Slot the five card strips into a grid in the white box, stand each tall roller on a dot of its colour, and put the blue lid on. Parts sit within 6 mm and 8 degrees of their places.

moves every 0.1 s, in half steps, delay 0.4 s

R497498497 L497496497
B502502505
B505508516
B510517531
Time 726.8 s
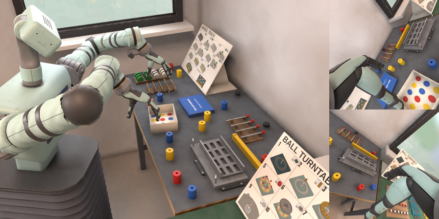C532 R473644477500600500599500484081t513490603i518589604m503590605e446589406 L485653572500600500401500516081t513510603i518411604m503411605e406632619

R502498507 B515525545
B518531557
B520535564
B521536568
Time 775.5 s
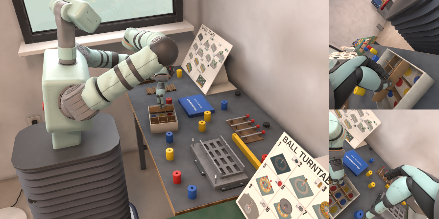C532 R487644555500600500596500528081t513490603i518589604m503590605e492589480 L485700584503599490502510599000t512467604i517455605m503456606e422662645

L498516499t500496499i500503499m501503499
L498512499t500499500i500501500m500501500
L498506499t500501500i500499500m500499500
Li500499500m500498500
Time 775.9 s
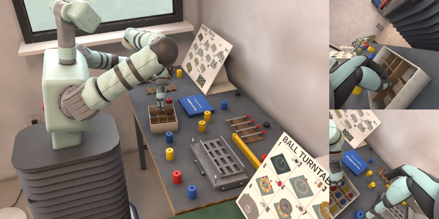C532 R487644555500600500596500528081t513490603i518589604m503590605e492589480 L485705584503599490502510599000t512467604i517455605m503457605e422664644

Lt500502500i500498500m500498500
Lt500502500i500497500m500497500
Lt500505500i500495500m500494500
Lt500504500m500493500
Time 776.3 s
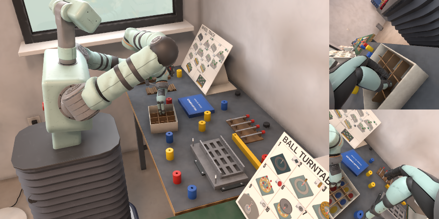C532 R487644555500600500596500528081t513490603i518589604m503590605e492589480 L485709584503599490502510599000t512468604i517455605m503456606e421666643

hold
hold
Ri499500500m500494500 Li500499500
Ri497500500m500472495
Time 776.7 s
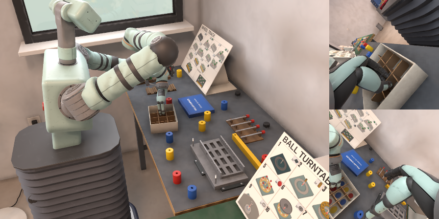C532 R487644555500600500596500528081t513490603i518589604m503590605e492589480 L485709584503599490502510599006t512471604i517451605m503453606e421666643

Ri496500500m501453477
Ri496500500m502457464
Rm503477467
Rm501493481
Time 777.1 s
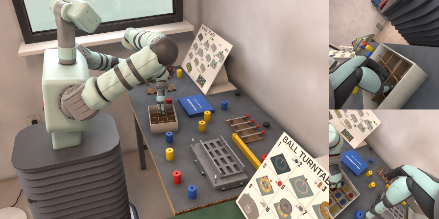C532 R487644555500600500596500528081t513490603i518589604m503588605e492589480 L485709584503599490502510599013t512473604i517448605m503447606e421666643

Rm500498493
Rm500499495
hold
R496500499502500501500
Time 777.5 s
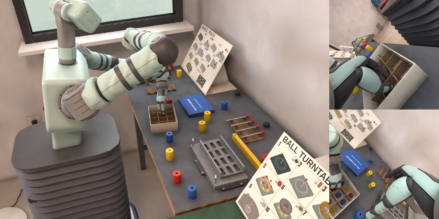C532 R487644555500600500596500528062t513490603i513589604m505538572e492589480 L485709584503599490502510599013t512473604i517448605m503447606e421666643

R489504501504502508500
R480512502507504516500e505510497
R471518504513508524500e502504494
R458520509516512534500e505508494
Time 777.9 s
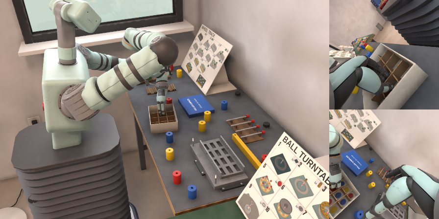C532 R487644555500600500596500528061t513489603i513589604m505536564e492589480 L485709584503599490502510599013t512473604i517448605m503447606e421666643

R447522510519516545500e506514492
R434522512521524555500e510518488
R423518513522532566500e510520488
R415506517522542579500e509518487
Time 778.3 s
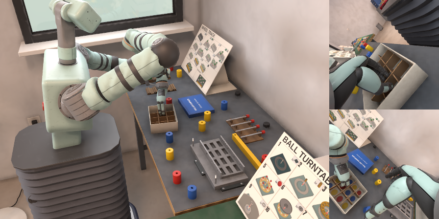C532 R482648556488599506596510524061t513489603i513589604m505536562e493590479 L485709584503599490502510599013t512473604i517448605m503447606e421666643

R409494520520552591500e511524483
R411476524515562600500e513524479
R423458529508572611500e511526481 Le504500498
R443446533500582621500e513528479
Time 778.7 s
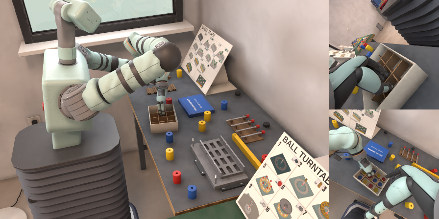C532 R467652560453584526588546512061t513489603i513589604m505536562e495593478 L485709584503599490502510599013t512473604i517448605m503447606e421666643

R469438537490590628500e513532479 Le502506494
R498436540483594638500e513536479
R530444539476594642500e513540479 L498498496
R559458532472596644500
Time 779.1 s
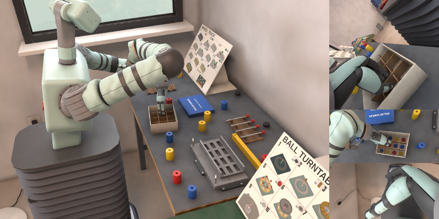C532 R448646567429531563532594489061t513489603i513589604m505536562e497597475 L485709584503599490502510599013t512473604i517448605m503447606e421666643

R583484520469596647500
R599510508471596646500
R604536492472598641500e508536478
R601560473474598633500e506530481
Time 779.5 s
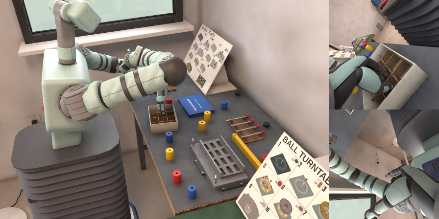C532 R447634577473493596439579489061t513489603i513589604m505536562e499602471 L485709584503599490502510600013t512473604i517448605m503447606e421666643

R591576454477596620500e504526480
R579584438479596608500e501524483
R561588426479594595500e501522483
R544586417479590580500e500518487
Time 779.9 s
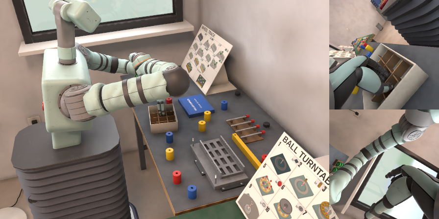C532 R468634580540528588412485545061t513489603i513589604m505536562e500609466 L485709584503599490502510600013t512473604i517448605m503447606e421667643

R530578415480584564500e502516488
R519568416480574551500e499516492
R511556423482566540500e501512490
R504544430483556530500e500510494
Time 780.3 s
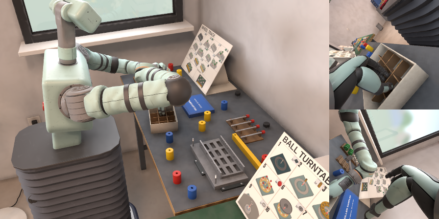C532 R488653569539580545499452588061t513489603i513589604m505536562e501614461 L485709584503599490502510600013t512473604i517448605m503447606e421667643

R499534439483544523500e500508494
R496522452487534515500e500506497
R496514465489524509500e500506500
R497508479493514505500e500504500
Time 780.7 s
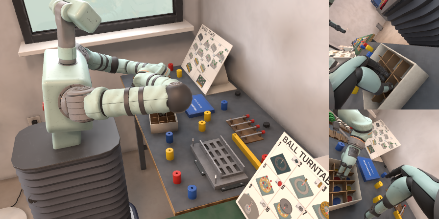C532 R493671550514598515566479572061t513489603i513589604m505536562e501618458 L485709584503599490502510600013t512473604i517448605m503447606e421667643

R498502490e500502500
Re500502500
hold
hold
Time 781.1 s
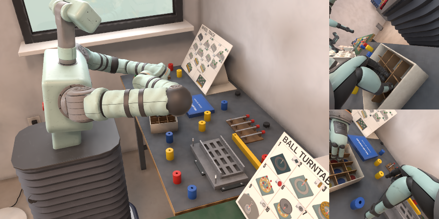C532 R493678537501600502587498549061t513489603i513589604m505536562e501619457 L485709584503599490502510600013t512473604i517448605m503447606e421667643

hold
hold
R498496499
R497494497
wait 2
R497514500t500502501i500494502 L497478500
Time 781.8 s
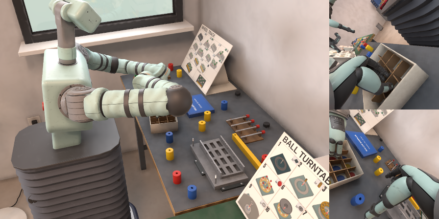C532 R493679535500600500589500545061t513489603i513589604m505536562e501619457 L485709584503599490502510600013t512473604i517448605m503447606e421667643

R497534500t500507501i500489501 L497458503
R498554499t500512501i500485501 L496446520502494501500
R498566499500502500500t500512501i500489500 L494442537502484501500
R496558499i500491500 L493452542502474501500
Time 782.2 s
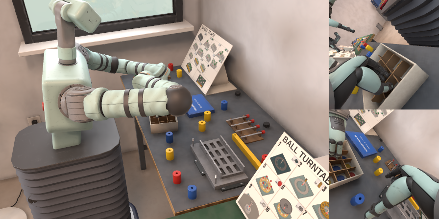C532 R493679535500600500589500545061t513489603i513589604m505536562e501619457 L485709584503599490502510600013t512473604i517448605m503447606e421667643

R496540499t500506499i500495500 L492468540500466503500
R497518497t500503498i500496500 L492476540500464503500
Rt500504500i500500499 L492480540502464501500
Rt500501500i500494500m500500499 L492484540503464503500
